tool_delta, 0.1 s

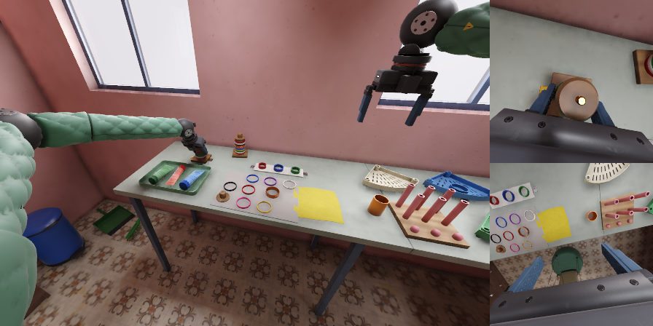R 389 168 480, 0 100 0, 97 0 -25, 110. L -251 495 877, 14 87 48, 96 0 -28, 59. Base. Camera 543, 0 55 84, 100 0 0

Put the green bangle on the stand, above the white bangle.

R500500500500500500500 L500501500501500500513 B500500500
